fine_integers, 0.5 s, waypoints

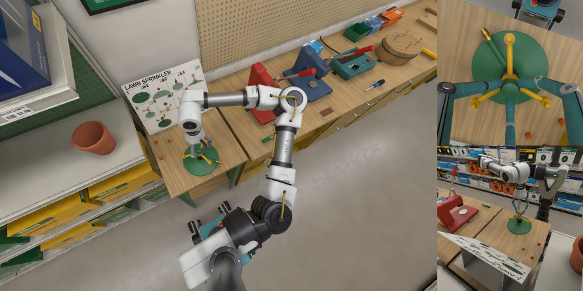R 439 -113 120, 0 0 -100, 24 97 0, 26, tips 0 -19 199, 16 10 198, -17 10 199. Camera 95 -37 906, 37 -20 -91, -48 -88 0
43891,-11252,12011,-3841,-31170,-37,2570,0,-1934,19869,1614,964,19847,-1689,997,19901

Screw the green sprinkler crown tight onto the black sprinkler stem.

43855,-11264,12054,911,-31411,-39,3121,0,-2250,19889,1865,1114,19890,-1966,1172,19946
